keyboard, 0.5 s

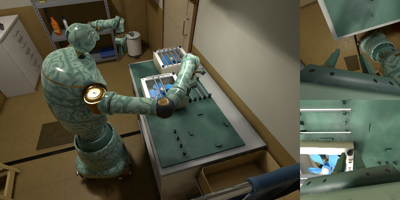R 180 705 713, 0 100 0, 46 0 -89, 26. L -226 665 1124, 0 100 0, -25 0 -97, 60. Base. Camera 1659, -3 73 68, 100 4 0

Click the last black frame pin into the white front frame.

R> a10 r23 s97 e13 z3
